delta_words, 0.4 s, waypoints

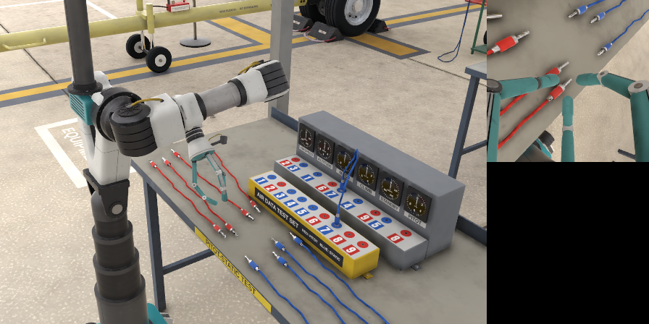R -61 923 1394, 40 72 -56, -52 -33 -79, 27, tips 0 -20 199, 17 10 199, -17 10 199. Base. Camera 1020, 0 49 87, 100 -1 0

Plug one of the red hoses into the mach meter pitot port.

R left 41 down 46 near 1 tipnear 8 cw 1 tipright 4 open 1t500501500i500500500m500500500 B500500500
